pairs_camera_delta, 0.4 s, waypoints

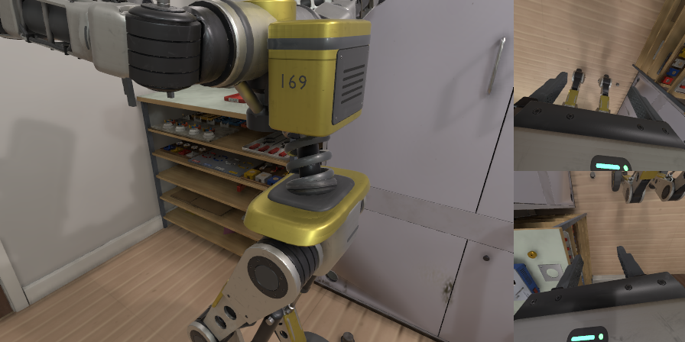R 40 -270 1005, 2 91 41, -43 38 -82, 62. L -273 -193 816, 3 91 41, 59 -35 73, 110. Base. Camera 1156, -3 -91 -41

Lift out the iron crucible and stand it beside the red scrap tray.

R: position x=+1 y=+1 z=+1 rotation rx=-0.1 ry=+0.0 rz=+0.0 | L: position x=+0 y=+0 z=+1 rotation rx=-0.1 ry=+0.0 rz=-0.1 | base forward=+16 left=-1 turn_left=-4.5
